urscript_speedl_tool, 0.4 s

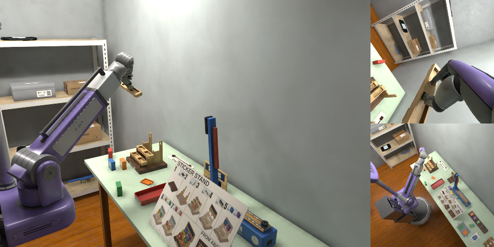R -290 297 1494, 32 82 47, -63 -18 76, 8, tips 16 26 122, 16 65 123, 7 33 70, -8 28 64, -17 31 57. Base. Camera 797, 0 31 95, 100 -1 0

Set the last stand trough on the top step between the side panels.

speedl(in_tool([0.000, 0.000, 0.000, 0.00, 0.00, 0.00]), a=5)
rq_move(255)
set_thumb([-0.004, -0.001, 0.002])
set_index([0.000, 0.000, 0.000])
set_middle([0.000, 0.000, 0.000])
set_ring([0.000, 0.000, 0.000])
set_little([0.000, 0.000, 0.000])
set_base([-0.035, 0.197, -0.001])
